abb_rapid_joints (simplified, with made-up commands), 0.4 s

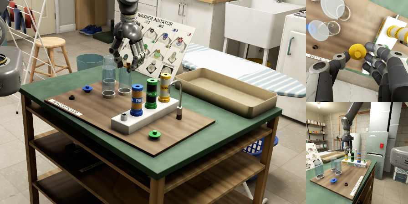R joints -34 31 -11 103 -6 55 41, 553 233 199, 0 1 -100, 80 -61 -1, 35, tips 0 -29 176, 30 28 178, 0 29 178, -30 27 177. Torso joints 880. Base. Camera 280 -1326 754, 22 88 -41, 97 -22 5
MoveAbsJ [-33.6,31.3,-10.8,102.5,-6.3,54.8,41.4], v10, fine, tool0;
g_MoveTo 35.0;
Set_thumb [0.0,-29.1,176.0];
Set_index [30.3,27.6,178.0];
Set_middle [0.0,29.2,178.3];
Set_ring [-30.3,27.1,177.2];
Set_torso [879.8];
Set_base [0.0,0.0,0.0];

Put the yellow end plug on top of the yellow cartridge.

MoveAbsJ [-27.8,39.6,-13.5,86.3,-7.2,64.6,40.6], v300, fine, tool0;
g_MoveTo 20.0;
Set_thumb [0.0,-23.3,175.0];
Set_index [30.3,25.7,177.7];
Set_middle [0.0,23.6,176.7];
Set_ring [-30.3,27.2,177.1];
Set_base [0.1,0.0,0.0];
